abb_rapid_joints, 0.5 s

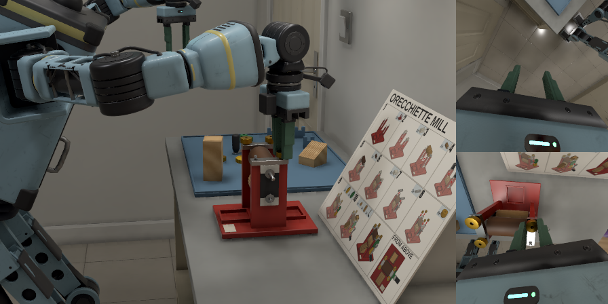R joints 123 62 -87 80 -88 101 1, 538 -462 168, 0 0 -100, 30 -95 0, 22. L joints 148 77 -96 115 -72 110 -22, 384 401 254, 0 0 -100, -89 -45 -1, 47. Torso joints 420. Base. Camera 279 -1715 543, 12 95 -28, 99 -12 -1
T_ROB_R: MoveAbsJ [123.2,61.6,-87.1,80.1,-87.9,100.5,1.3], vmax, fine, tool0;
T_ROB_R: g_MoveTo 22.4;
T_ROB_L: MoveAbsJ [147.9,76.6,-95.8,115.3,-71.8,109.9,-21.9], vmax, fine, tool0;
T_ROB_L: g_MoveTo 46.8;
Set_torso [420.2];
Set_base [0.0,0.0,0.0];

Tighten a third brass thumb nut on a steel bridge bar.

T_ROB_R: MoveAbsJ [123.4,61.9,-88.6,80.4,-87.4,99.6,68.4], vmax, fine, tool0;
T_ROB_R: g_MoveTo 0.4;
T_ROB_L: MoveAbsJ [147.4,76.7,-96.2,115.6,-72.1,109.5,-22.0], vmax, fine, tool0;
Set_torso [423.2];
